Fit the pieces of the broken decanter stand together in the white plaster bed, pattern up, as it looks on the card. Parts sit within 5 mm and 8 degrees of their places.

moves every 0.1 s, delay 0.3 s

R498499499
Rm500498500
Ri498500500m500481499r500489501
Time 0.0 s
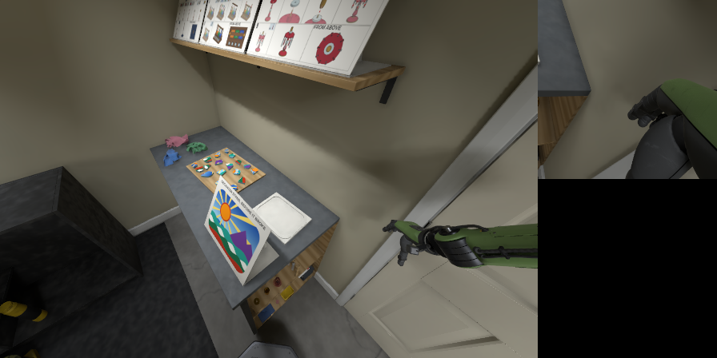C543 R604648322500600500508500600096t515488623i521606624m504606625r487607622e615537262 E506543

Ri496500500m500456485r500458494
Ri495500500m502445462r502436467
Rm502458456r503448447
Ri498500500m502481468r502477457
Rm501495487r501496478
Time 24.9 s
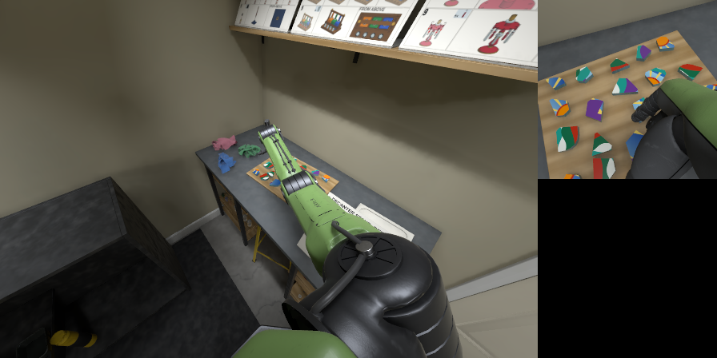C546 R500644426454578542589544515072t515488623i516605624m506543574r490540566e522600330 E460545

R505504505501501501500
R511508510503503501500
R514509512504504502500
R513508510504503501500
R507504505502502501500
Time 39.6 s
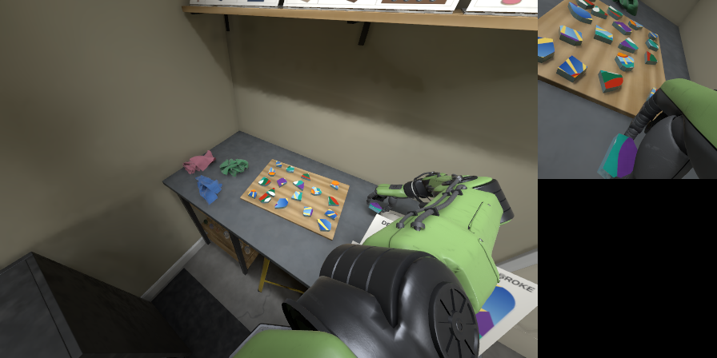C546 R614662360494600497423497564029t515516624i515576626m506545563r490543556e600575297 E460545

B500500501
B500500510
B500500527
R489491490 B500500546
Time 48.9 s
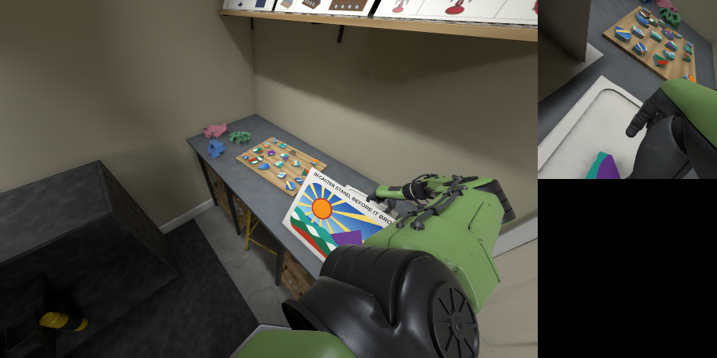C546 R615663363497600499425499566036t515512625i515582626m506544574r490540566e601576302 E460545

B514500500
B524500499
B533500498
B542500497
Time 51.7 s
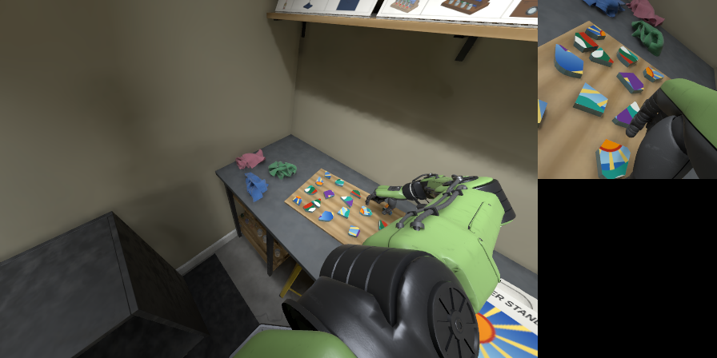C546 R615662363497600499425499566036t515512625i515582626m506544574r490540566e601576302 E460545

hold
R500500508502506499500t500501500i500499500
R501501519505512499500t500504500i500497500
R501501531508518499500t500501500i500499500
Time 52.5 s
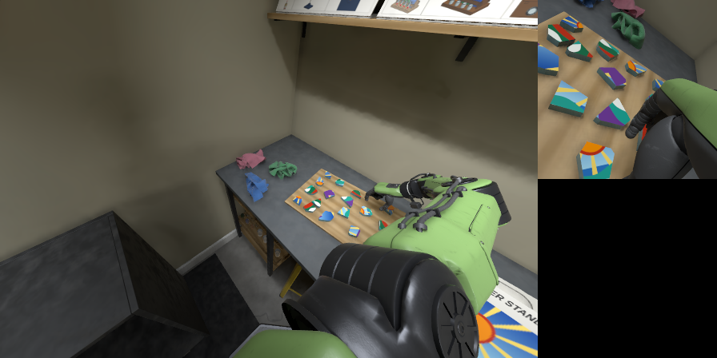C546 R616663371498600505435495576033t515514625i515580626m506544574r490540566e600577302 E460545

R502496538511528504500
R501496535512529506500
R501496532511529507500
R499496528511528507500
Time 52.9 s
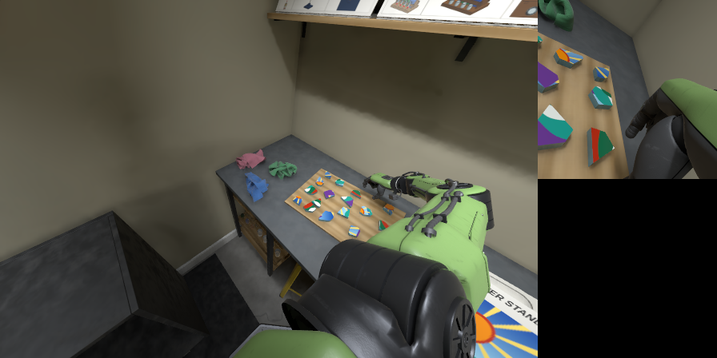C546 R617662388500598519468481593034t515513625i515581626m506544574r490540566e598581303 E460545

R498494526510528508500
R497495522510528509500
R496495519510527510500
R494496516509527510500
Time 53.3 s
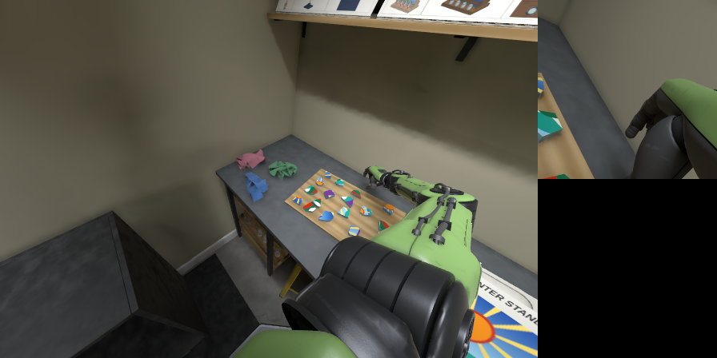C546 R618660402501594534509466594034t515513625i515581626m506544574r490540566e595587304 E460545

R493496513508527511500
R491497509508527511500
R488498507507527512500
R486499504506527512500
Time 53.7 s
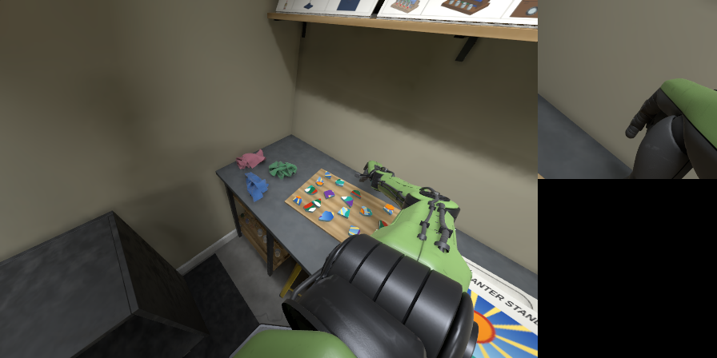C546 R616658411503589545549460578034t515513625i515581626m506544574r490540566e591592306 E460545

R484499502506527513500
R481500499505527513500
R478501496504527513500
R475502493504527513500
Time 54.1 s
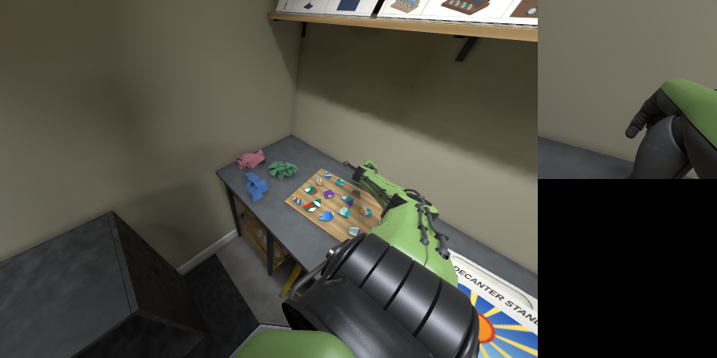C546 R612657415506586551580465548034t515513625i515581626m506544574r490540566e584598309 E460545

R472503490503526513500
R469503488502527513500
R466504486501527513500
R462505483500528512500
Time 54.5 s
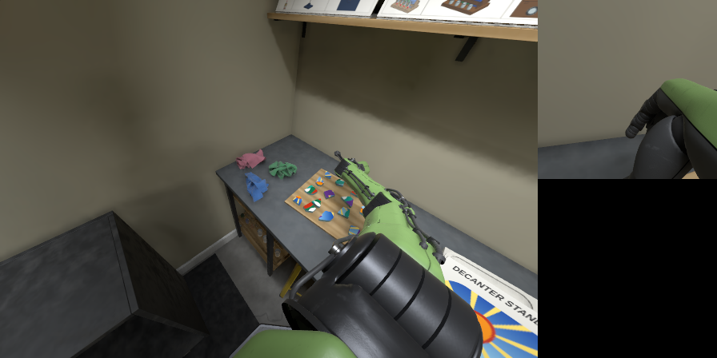C546 R604657414510584553597480512034t515513625i515581626m506544574r490540566e576602313 E460545

R459506479498528512500
R456507476497528511500
R454508472495528509500
R453511467494529507500
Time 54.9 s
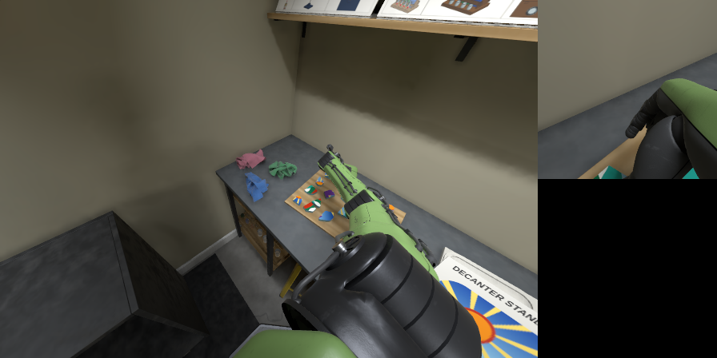C546 R591659408515585550596499474034t515513625i515581626m506544574r490540566e565606318 E460545

R453514464492529505500
R458517462491526502500
R465518463491522500500
R475517468493517498500
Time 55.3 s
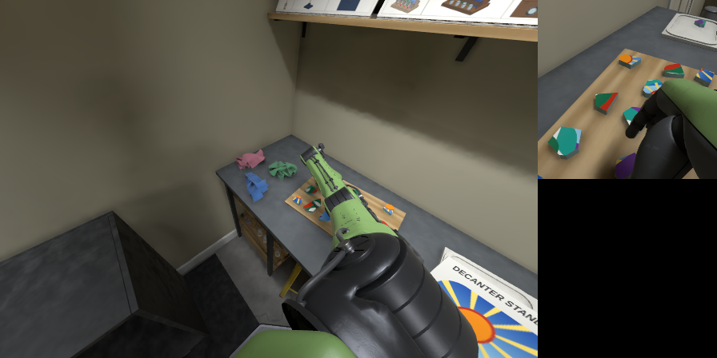C546 R573662397521590538578508438034t515513625i515581626m506544574r490540566e552608322 E460545

R483514476495512498500
R492509486497506499500
hold
hold
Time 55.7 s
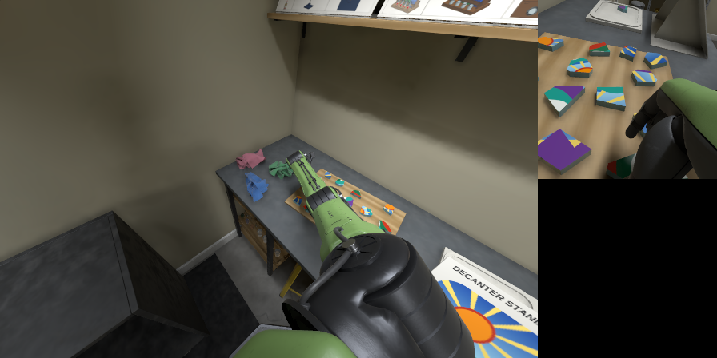C546 R559669382530593520554501416034t515513625i515581626m506544574r490540566e540609323 E460545

R500500499500500500500
R500501499
R500506499501500500500
R499512499502501500500
R499513499
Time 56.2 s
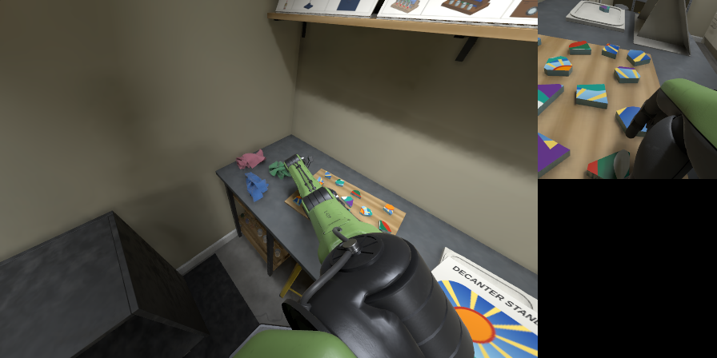C546 R557671378532594515549498413034t515513625i515581626m506544574r490540566e538610323 E460545

R499510499501500501500
R500507499500500501500
R500505499
R500503499500500501500
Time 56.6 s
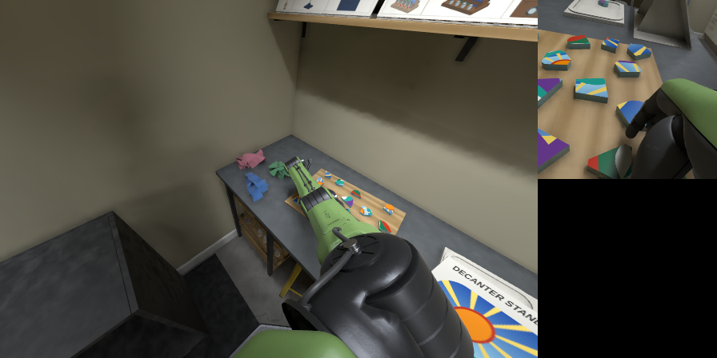C546 R557674378532593517548499413034t515513625i515581626m506544574r490540566e537610323 E460545

hold
hold
hold
hold
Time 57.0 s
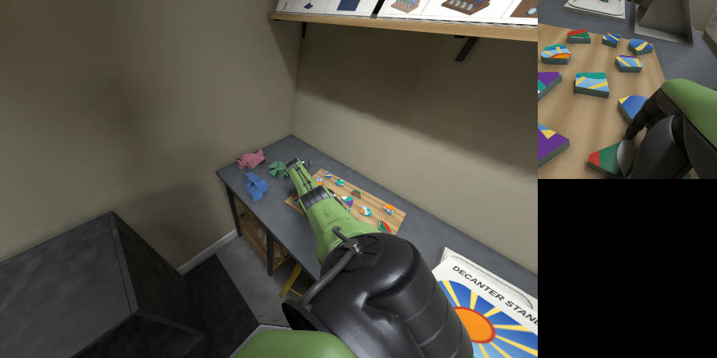C546 R557677378530594517548500413034t515513625i515581626m506544574r490540566e536609324 E460545

hold
R500499499
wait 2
R500500498500500500500
hold
Rt500503500i500496500
Rt500511500i500488500
Rt500511500
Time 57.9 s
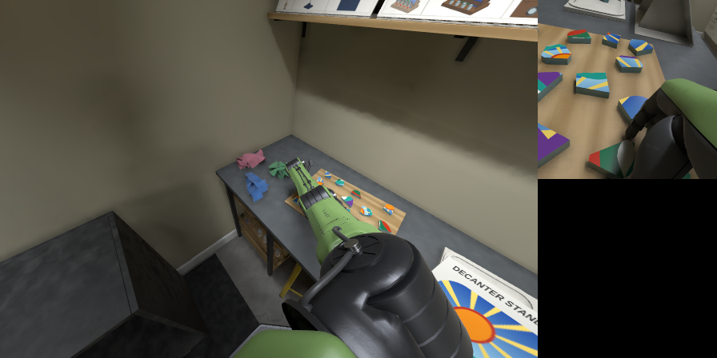C546 R557676378530594516549500413034t515513625i515581626m506544574r490540566e536609324 E460545

Rt500506500i500493500
Rt500501499i500495499
Rt501506499i501491498m500500498r500500499
Rt501511498i502487497m500500497r500500497
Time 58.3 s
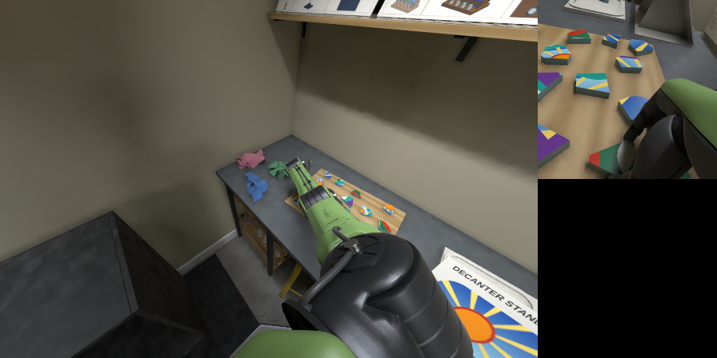C546 R557676378530594516549500413024t515519625i515573626m506543574r490540566e536609324 E460545

Rt501513497m500500497
Rt501514497i501488497m500500497r500500497
R499497499m500500497r500500497
R499493499500500499500t501512498m500500497
R499487499500500498500m500500497r500500497
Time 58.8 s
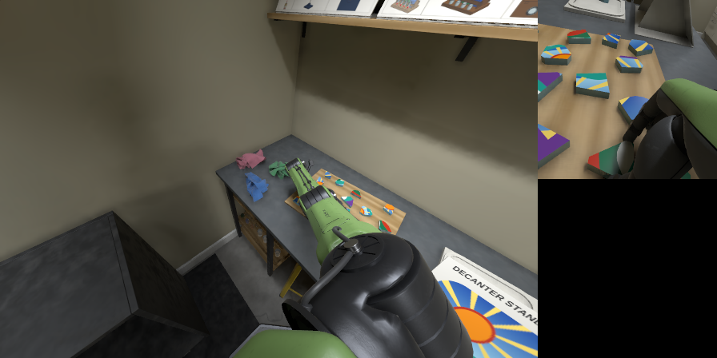C546 R557676378530594516549500413023t515519624i516571626m506544571r490540563e536609324 E460545

R499484499500500498500
R500488499500500498500m500500497r500501497
R500495499
Rm500500497r500501498
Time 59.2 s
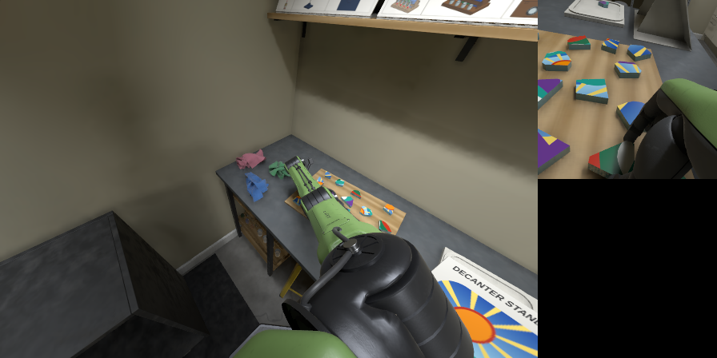C546 R557673378532593516549499413023t515519624i515571625m506544567r490540560e537610323 E460545

hold
R500499500
R505494509503497501500m500501499r500501499
R512488519506493502500
R521483530509487502500
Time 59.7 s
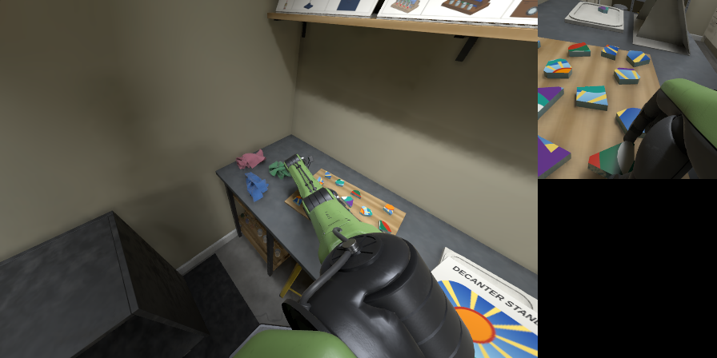C546 R558670378533593516549498413023t515519624i515571625m506544564r490541557e538610323 E460545

R529480537512482501500
R535481540513478498500
R538483539513476496500
R538487536511474494500
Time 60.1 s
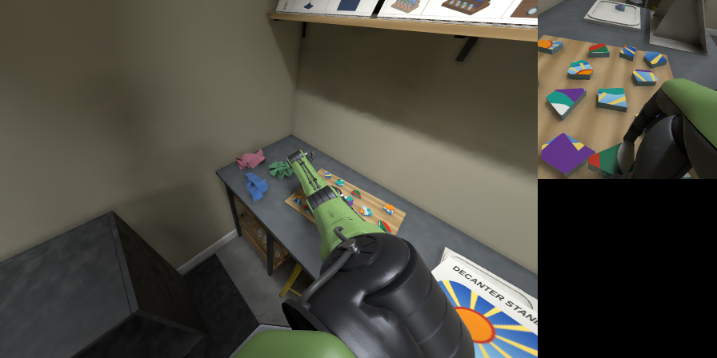C546 R562666386529592526556505418023t515519624i515571625m506545563r490542556e542609324 E460545

R537490532510473492500
R534494528509473491500
R532496524508474490500
R528498519506474489500
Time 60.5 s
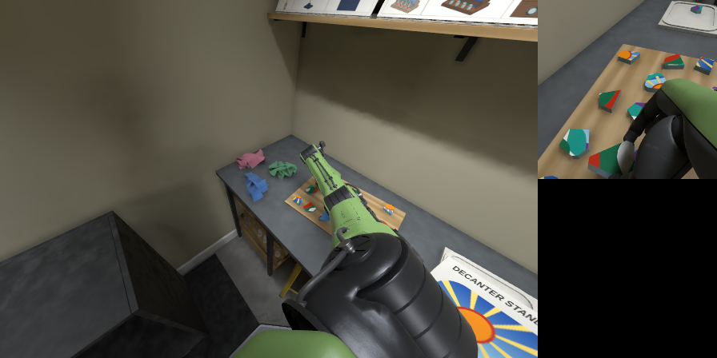C546 R576659403520585549580514442023t515519624i515571625m506545563r490542556e555607322 E460545

R525499516505473489500
R523501512504473489500
R521502508503473489500
R517503504501473489500
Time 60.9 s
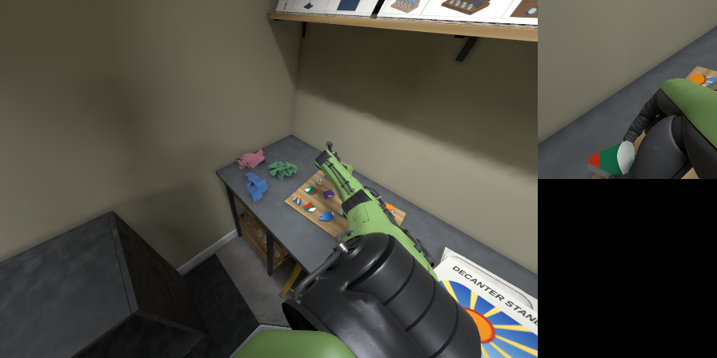C546 R589657415509577563597507477023t515519624i515571625m506545563r490542556e566606317 E460545

R515503501500473489500
R513504498500473489500
R510504494499473490500
R507505490498473490500
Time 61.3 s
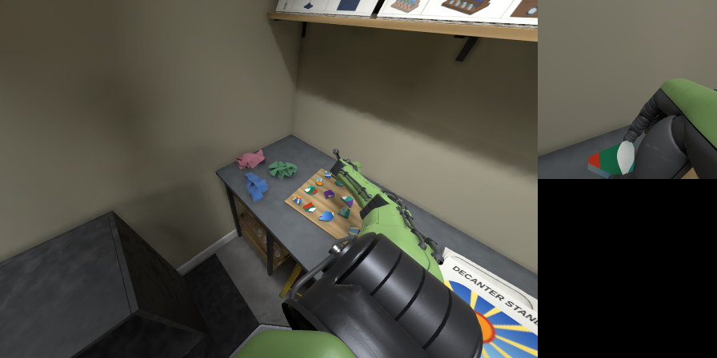C546 R597657419496574567598491515023t515519624i515571625m506545563r490542556e577603312 E460545

R506505487497473490500
R505505484496473491500
R503504481496473492500
R502504476495473492500
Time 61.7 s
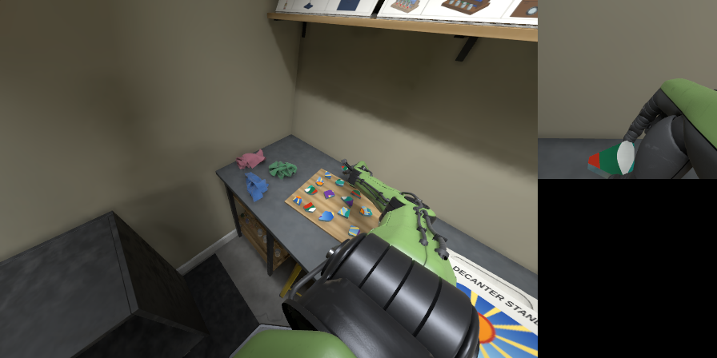C546 R601658418482577562583478551023t515519624i515571625m506545563r490542556e586599307 E460545

R501502473495473493500
R500501471494473493500
R498499468494473494500
R498497466493472495500
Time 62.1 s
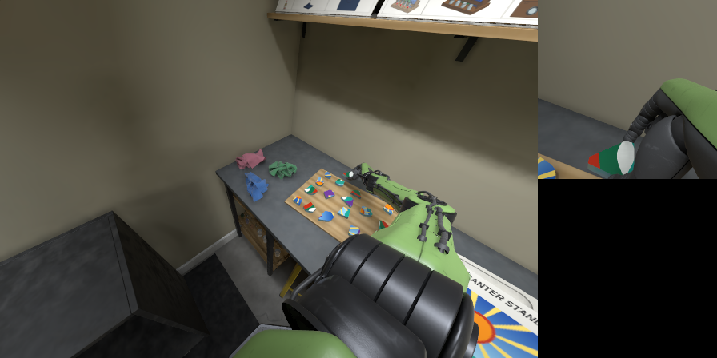C546 R603660411471583548555473579023t515519624i515571625m506545563r490542556e592594304 E460545

R498495464492472495500
R497493463492473496500
R496489462491473497500
R495487460491473497500
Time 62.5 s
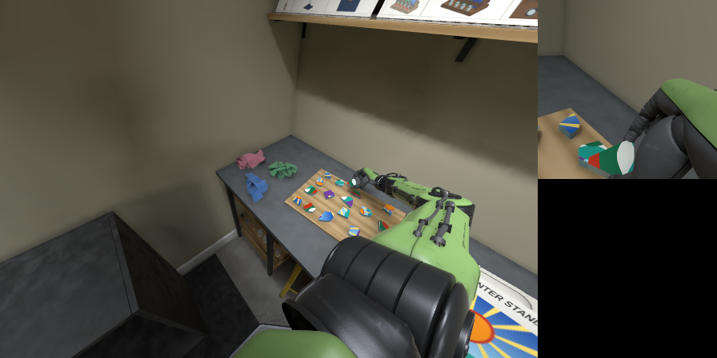C546 R603661398464589528518477596023t515519624i515571625m506545563r490542556e596587303 E460545

R494484461491473498500
R494484465492475499500
R494485470492478500500
R494486477493483500500
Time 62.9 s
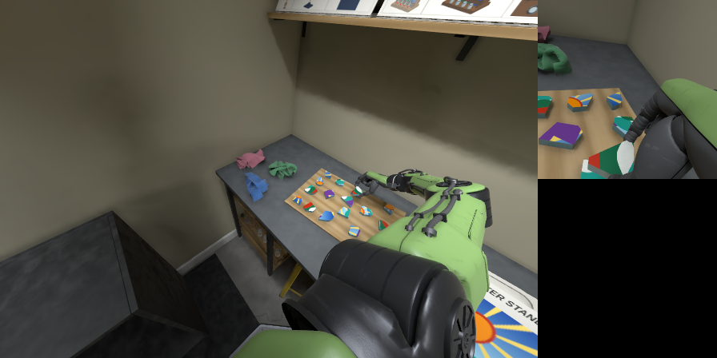C546 R603658382463593503479489597023t515519624i515571625m506545563r490542556e598579303 E460545

R495489483495487501500
R495493489
R497497494499497500500
hold
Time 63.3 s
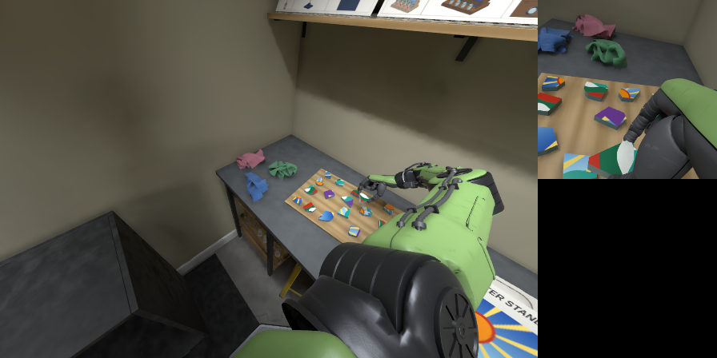C546 R602652370467593482450499587023t515519624i515571625m506545563r490542556e598573306 E460545

R498499498
hold
hold
B498500500
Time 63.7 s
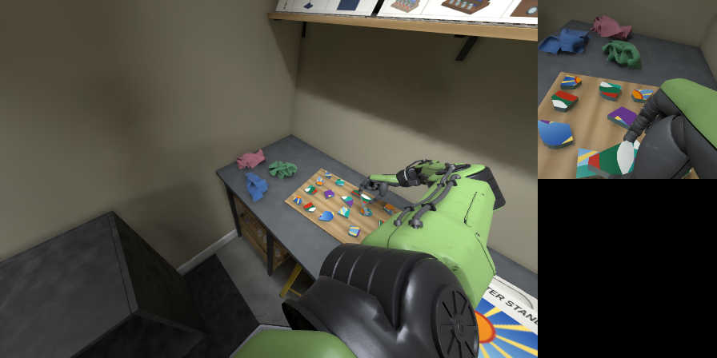C546 R602650368468592478444500583023t515519624i515571625m506545563r490542556e598572307 E460545

B492500500
B484500500
B475500501
B466500502
B458500503
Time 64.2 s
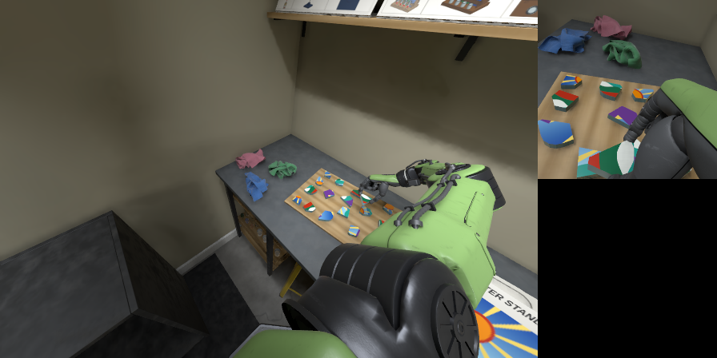C546 R602650367468592478444501583023t515519624i515571625m506545563r490542556e599572306 E460545

B450500503
B444500502
B438500501
B434500501
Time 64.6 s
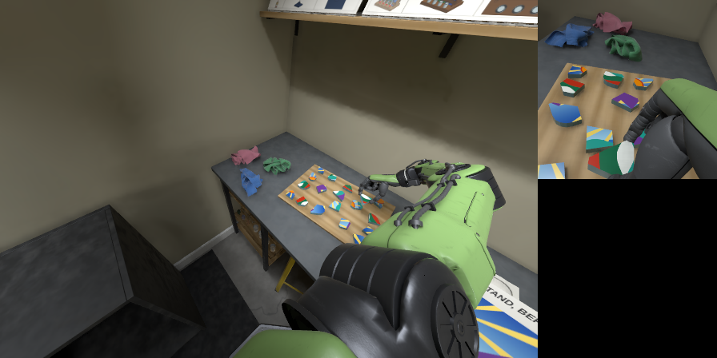C546 R602650367468592478444501583023t515519624i515571625m506545563r490542556e598572306 E460545

Rt500512498r500501500 B430500500
B427500500
R498499498 B425500500
B425500500
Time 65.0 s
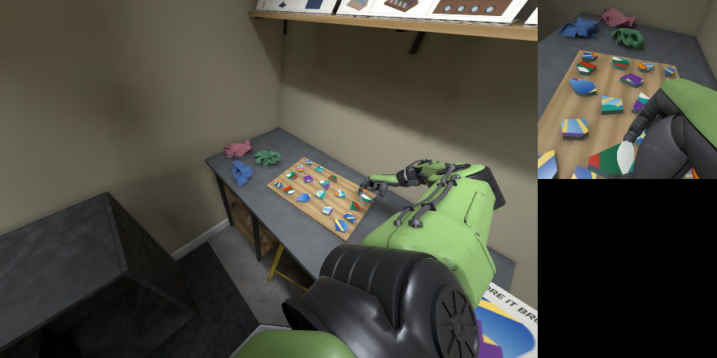C546 R602650367468592478444501583023t515519624i515571625m506545563r490542556e598572307 E460545

B425500500
B427500500
B430500500
B435500500
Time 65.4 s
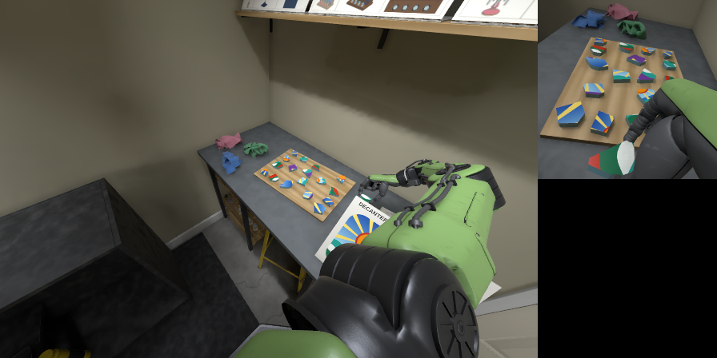C546 R602650368468592478444500583023t514519624i515571625m506545563r490543556e598572307 E460545

B440500500
B445500500
B451500500
B459500500
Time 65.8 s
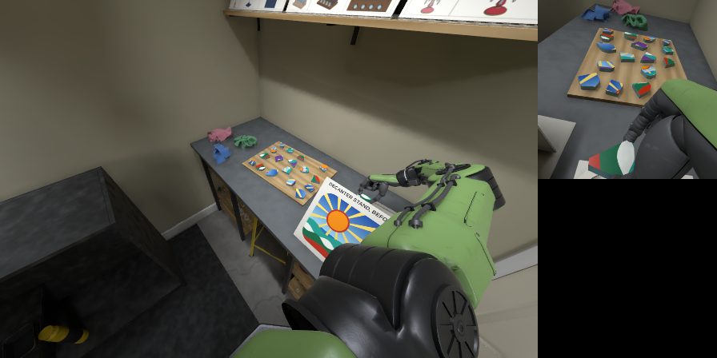C546 R601650368468592478444500583023t514519624i515571625m506545563r490543556e598572307 E460545

B467500500
B476500500
B485500500
hold
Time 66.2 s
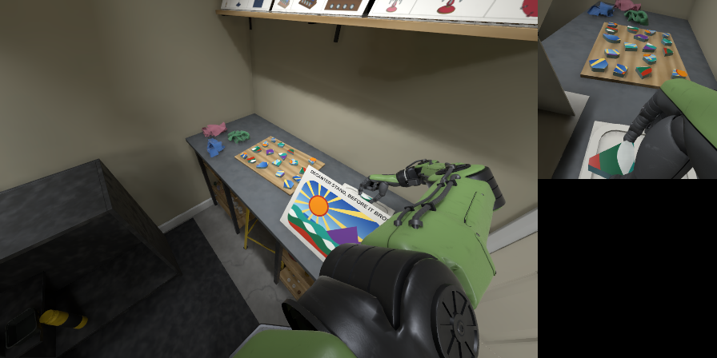C546 R601650368468592478444500583023t514519624i515571625m506545563r490543556e597572307 E460545

hold
hold
hold
hold
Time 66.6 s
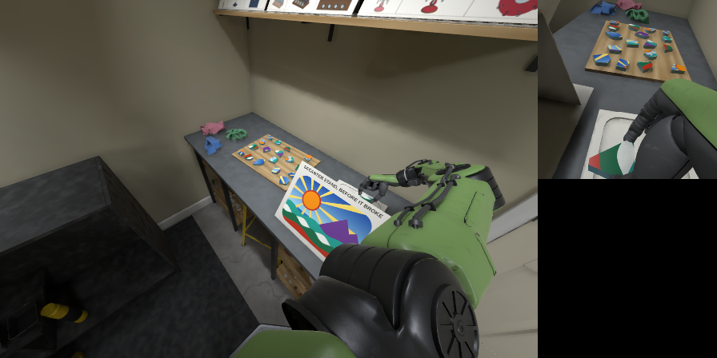C546 R601650368468592478444500583023t514519624i515571625m506545563r490543556e597572307 E460545

hold
hold
hold
hold
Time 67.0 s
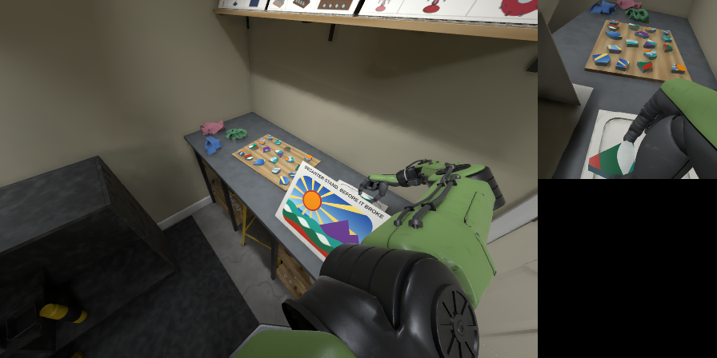C546 R602650368468592478444500583023t514519624i515571625m506545563r490543556e598572307 E460545

R498504498e500504500
R498511498e500512500
R498520498e500519500
R499526499e500523499
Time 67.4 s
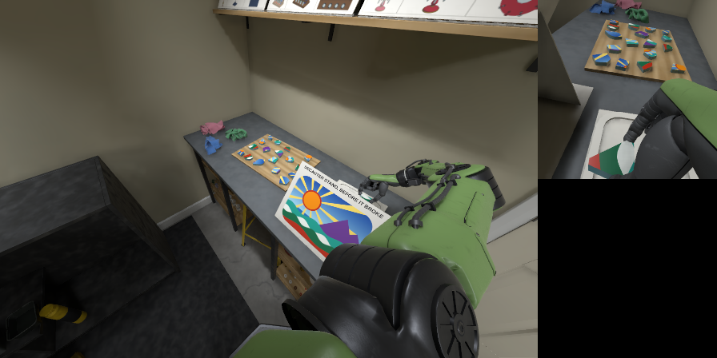C546 R602650368468592478444501583023t514519624i515571625m506545563r490543556e598572307 E460545

R499528499e501525499
R499526499e500524499
R499524499e500523500
R499522499e500523501
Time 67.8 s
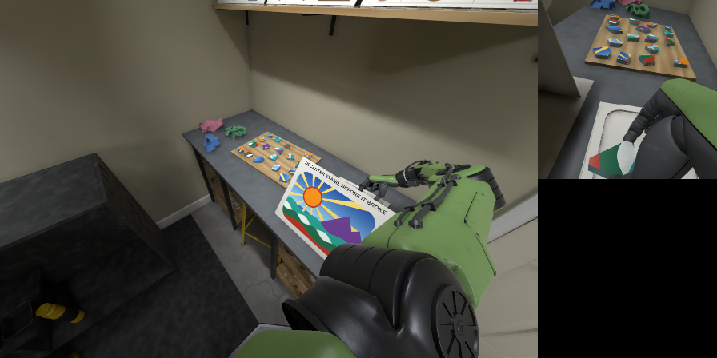C546 R601651367468592478445500583023t514519624i515571625m506545563r490543556e598572307 E460545

R499517499t502512498e499522502
Re499513502
R498501499
hold
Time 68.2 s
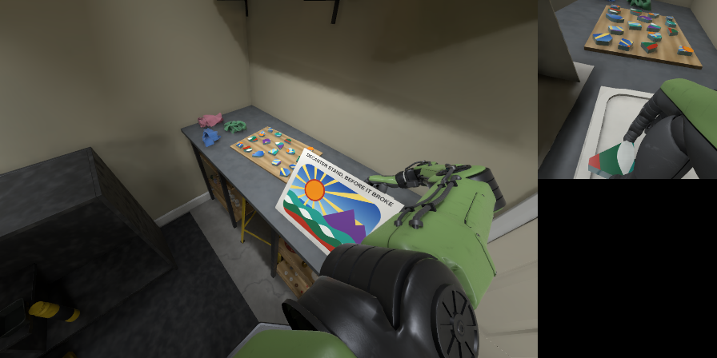C546 R601651367468592479445500583023t514519624i515571625m506545563r490543556e598573307 E460545

hold
hold
R498504499499502500500
R498508499499504500500
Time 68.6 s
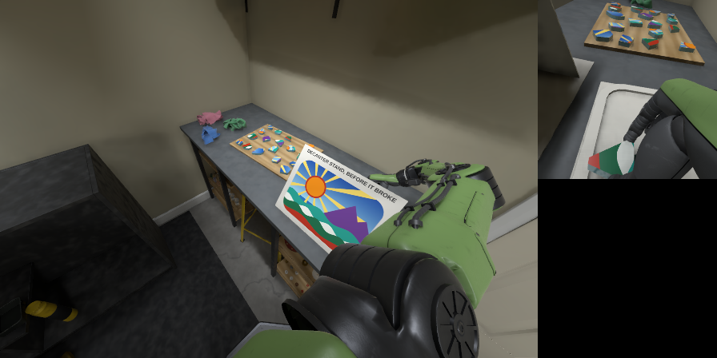C546 R601650368468592478445500583023t515519624i515571625m506545563r490543556e598572307 E460545

R498509499500504499500
R499508499501502498500
R499504499502501498500
R500502499
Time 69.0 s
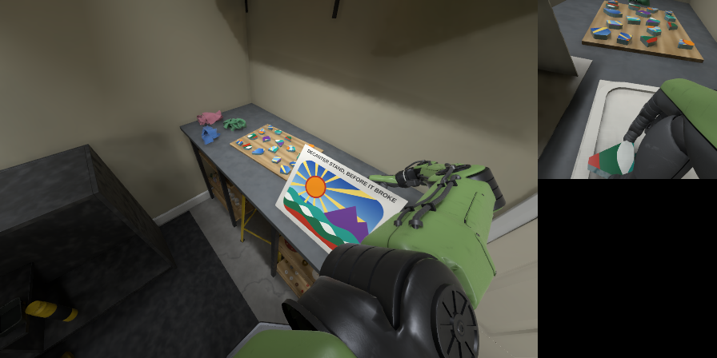C546 R601651368467592478447501585023t515519624i515571625m506545563r490543556e598573307 E460545

R500500499501500499500
R501501499500500499500
R500502499500500499500
R499503499501500499500
